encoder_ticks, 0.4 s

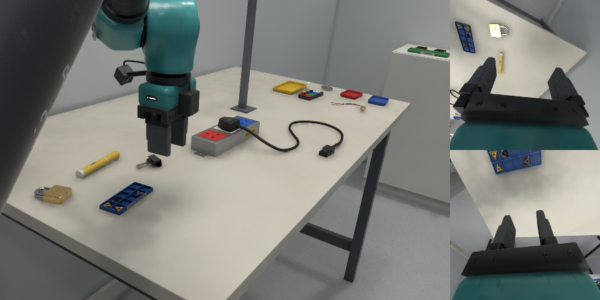R joints -23 51 85 -23 54 133, 688 -27 131, 1 0 -100, 100 -7 1, 40. L joints -8 31 98 -24 56 22, 631 260 214, 0 0 -100, 0 100 0, 94. Camera 90 -322 403, 88 28 -39, 34 -94 8
1789,2631,3015,1781,2660,3556,40,1959,2401,3166,1773,2685,2304,94

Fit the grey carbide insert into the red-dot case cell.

done
